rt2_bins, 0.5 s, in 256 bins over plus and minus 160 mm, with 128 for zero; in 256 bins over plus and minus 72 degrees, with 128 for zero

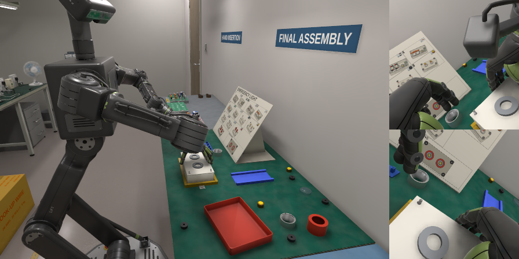R 406 5 50, 2 7 -100, 100 0 2, 96, tips 15 -17 121, 21 109 123, 4 108 126, -13 108 122, -27 96 106. L 391 135 119, 30 -27 -92, -87 33 -38, 61, tips 15 -9 125, 23 -85 126, 6 -84 125, -10 -40 66, -22 -39 60. Base. Camera 234 -902 564, 17 91 -37, 98 -19 -1

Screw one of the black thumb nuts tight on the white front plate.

0 128 128 138 128 128 128 0 128 122 125 128 134 125 128 135 123 128 135 123 128 138 122 128 128 128 128 128 128 94 128 128 128 128 128 128 128 128 128 128 128 128 128 128 128 128 128 128
